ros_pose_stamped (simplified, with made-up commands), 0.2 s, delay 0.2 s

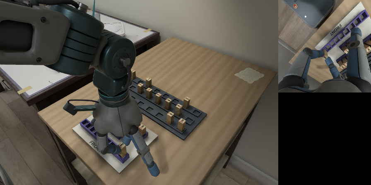R 416 -153 72, 0 0 -100, 100 0 0, 11, tips 0 -15 157, 109 0 151, 0 14 157, -108 0 151. Base. Camera 236 -398 499, 54 53 -65, 68 -73 -3
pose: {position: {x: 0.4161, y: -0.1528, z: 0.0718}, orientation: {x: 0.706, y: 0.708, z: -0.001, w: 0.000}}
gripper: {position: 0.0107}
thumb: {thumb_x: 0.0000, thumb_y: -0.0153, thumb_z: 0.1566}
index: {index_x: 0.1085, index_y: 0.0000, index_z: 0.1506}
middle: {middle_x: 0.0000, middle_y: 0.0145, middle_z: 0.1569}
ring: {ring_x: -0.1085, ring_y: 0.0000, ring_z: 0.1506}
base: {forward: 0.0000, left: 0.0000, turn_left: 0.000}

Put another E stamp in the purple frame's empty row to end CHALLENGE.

pose: {position: {x: 0.4159, y: -0.1531, z: 0.0610}, orientation: {x: 0.707, y: 0.707, z: 0.000, w: 0.002}}
gripper: {position: 0.0000}
thumb: {thumb_x: 0.0000, thumb_y: -0.0068, thumb_z: 0.1519}
index: {index_x: 0.1089, index_y: 0.0000, index_z: 0.1503}
middle: {middle_x: 0.0000, middle_y: 0.0003, middle_z: 0.1495}
ring: {ring_x: -0.1088, ring_y: 0.0000, ring_z: 0.1504}
base: {forward: 0.0001, left: 0.0000, turn_left: 0.000}
